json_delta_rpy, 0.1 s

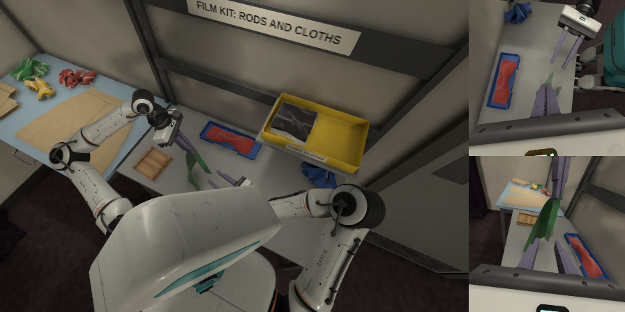R 354 147 182, 31 85 -42, 95 -27 16, 40. L 381 255 276, 8 -41 -91, -96 -28 4, 3. Base. Camera 79 -79 973, 44 22 -87, 44 -90 -1

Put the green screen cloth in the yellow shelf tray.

{"right": {"position": {"x": 0.7, "y": 1.8, "z": -1.0}}, "left": {"grip": 0.00}}
